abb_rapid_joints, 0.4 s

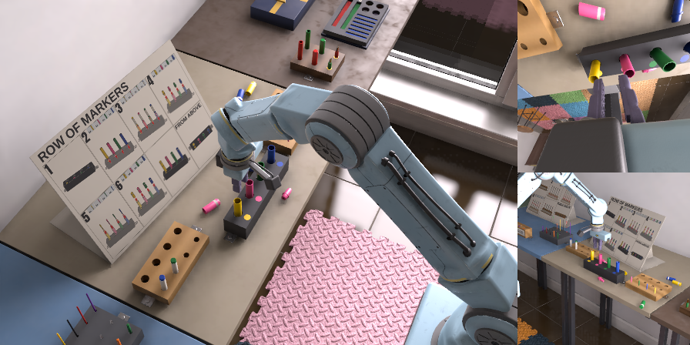R joints 4 47 -14 90 1 52 -38, 617 -124 125, 0 1 -100, 1 -100 -1, 20. Torso joints 519. Base. Camera 220 579 1207, 27 -55 -79, -89 -45 0
MoveAbsJ [4.0,46.8,-13.7,90.1,0.9,52.3,-38.5], vmax, fine, tool0;
g_MoveTo 20.0;
Set_torso [518.6];
Set_base [0.0,0.0,0.0];

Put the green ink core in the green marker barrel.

MoveAbsJ [-7.1,48.5,-15.3,87.5,2.2,53.9,-29.7], vmax, fine, tool0;
